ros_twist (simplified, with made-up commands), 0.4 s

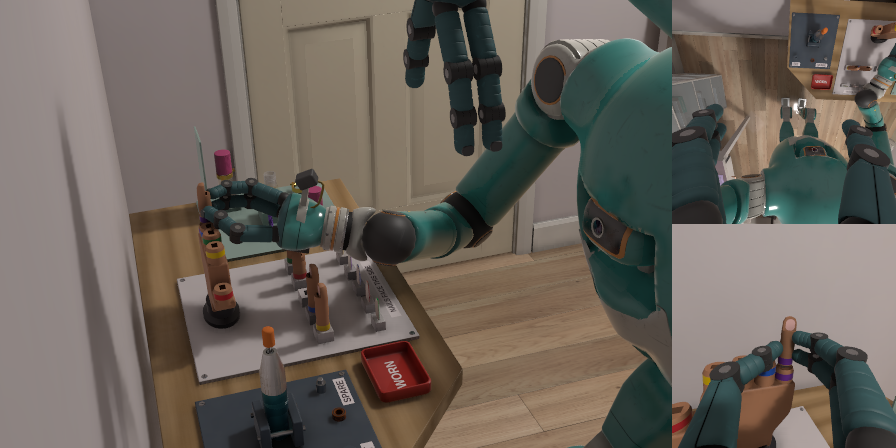R 587 -259 934, 92 -33 19, -36 -92 16, 9, tips 0 -10 145, 12 17 146, -12 16 146. L 417 139 1208, 0 0 -100, 0 -100 0, 126, tips 0 75 145, 12 -74 147, -12 -74 147. Base. Camera 668 794 1484, -20 -85 -49, -97 25 -5

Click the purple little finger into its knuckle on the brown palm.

right_twist: {linear: {x: 0.001, y: 0.000, z: -0.001}, angular: {x: 0.00, y: 0.00, z: 0.00}}
right_gripper: {position: 0.015}
right_thumb: {thumb_x: 0.000, thumb_y: -0.027, thumb_z: 0.009}
right_index: {index_x: 0.000, index_y: 0.016, index_z: 0.003}
right_middle: {middle_x: 0.000, middle_y: 0.036, middle_z: 0.011}
left_twist: {linear: {x: 0.000, y: 0.000, z: 0.000}, angular: {x: 0.00, y: 0.00, z: 0.00}}
left_gripper: {position: 0.126}
left_thumb: {thumb_x: 0.000, thumb_y: 0.000, thumb_z: 0.000}
left_index: {index_x: 0.000, index_y: 0.000, index_z: 0.000}
left_middle: {middle_x: 0.000, middle_y: 0.000, middle_z: 0.000}
cmd_vel: {linear: {x: 0.000, y: 0.000}, angular: {z: 0.000}}
